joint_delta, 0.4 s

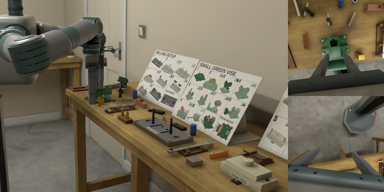R joints 93 77 -78 140 -78 99 -117, 375 -370 188, 0 0 -100, 0 100 0, 128. L joints 80 55 -84 136 -96 93 101, 428 243 85, 0 0 -100, 33 -94 0, 54. Torso joints 710. Base. Camera 343 -1667 535, 17 95 -26, 98 -17 2

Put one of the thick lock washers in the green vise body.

R501500500500501500500500 L514617532511542508389500 B500500500
